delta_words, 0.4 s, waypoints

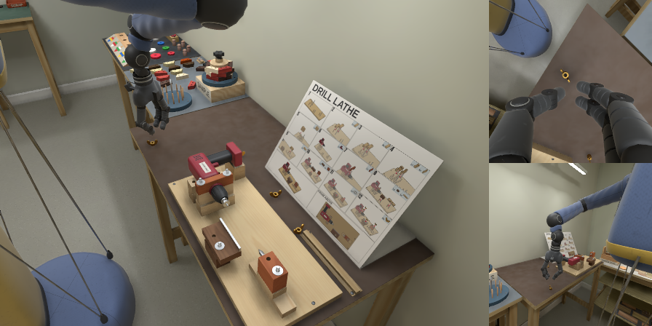R -316 666 1036, 3 100 6, 49 -7 87, 18, tips 0 -21 177, 15 20 178, -15 20 178. Base. Camera 749, 0 63 78, 100 0 0

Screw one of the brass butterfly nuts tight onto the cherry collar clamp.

R down 30 away 1 tipaway 0 close 6t500504499i500497499m500497500 B500500500
